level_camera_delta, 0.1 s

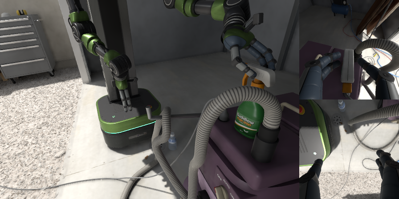R -170 433 776, 0 100 0, 35 0 -94, 126, tips 0 -75 146, 12 74 147, -12 74 147. L 287 181 444, 30 64 -71, -92 0 -39, 40, tips 0 29 146, 12 -28 147, -12 -28 147. Camera 929, -4 48 87, 100 9 0

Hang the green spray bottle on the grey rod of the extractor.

R500500500500500500500 L501500499500500500482t500488500i500512500m500512500
